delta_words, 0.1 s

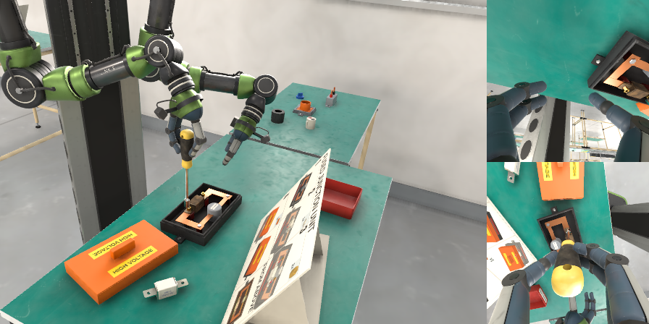R -117 456 862, -1 100 -1, -79 0 62, 22, tips 0 -21 145, 12 16 146, -12 20 145. L -14 583 1062, -40 91 8, -18 0 -98, 60, tips 0 39 137, 12 -38 139, -12 -38 139. Base. Camera 685, 3 49 87, 100 -6 0

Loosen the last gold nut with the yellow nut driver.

R up 2 away 2 tipnear 1 cw 38 close 15t500527489i500478490m500475489 L right 0 close 1t500500500i500500500m500500500 B500500500
